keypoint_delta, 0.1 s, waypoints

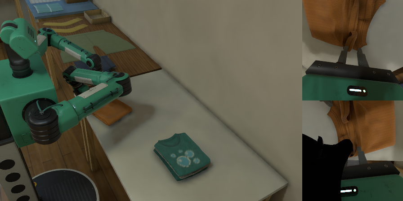R -328 986 1239, 41 91 -2, 69 -32 -65, 28. L -247 985 1346, 31 93 -19, -70 36 61, 28. Base. Camera 1045, 3 61 79, 100 -4 0

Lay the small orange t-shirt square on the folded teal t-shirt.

R528464472481503515479514508 L504473509488502495494504500 B500499500
